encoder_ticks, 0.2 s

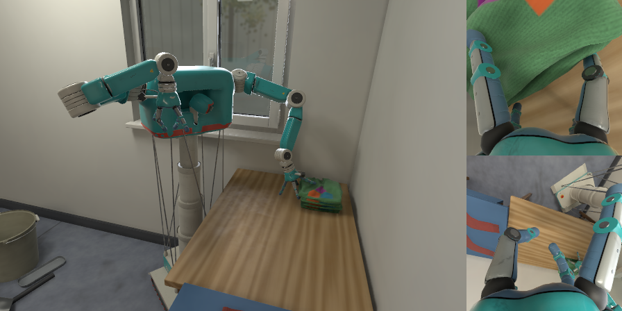R joints 71 61 -40 124 103 -111 -24, 350 -229 1279, 0 0 -100, -23 97 0, 26, tips 0 -20 123, 96 0 108, 0 20 123, -96 0 108. L joints 61 56 -122 94 -151 47 53, 390 441 848, 30 32 -90, 72 -69 0, 126, tips 0 73 123, 95 0 110, 0 -72 123, -95 0 110. Torso joints 650. Base. Camera 1249 -574 1560, -76 53 -38, 56 83 3
2853,2737,1590,3460,3220,790,1777,26,0,-20,123,96,0,108,0,20,123,-96,0,108,2742,2682,663,3115,335,2588,2650,126,0,73,123,95,0,110,0,-72,123,-95,0,110,650,0,0,2048

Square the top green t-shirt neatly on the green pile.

2853,2737,1590,3459,3220,790,1777,26,0,-20,123,97,0,109,0,19,123,-96,0,109,2741,2686,662,3110,333,2578,2642,126,0,73,123,96,0,108,0,-72,123,-96,0,108,650,0,0,2048
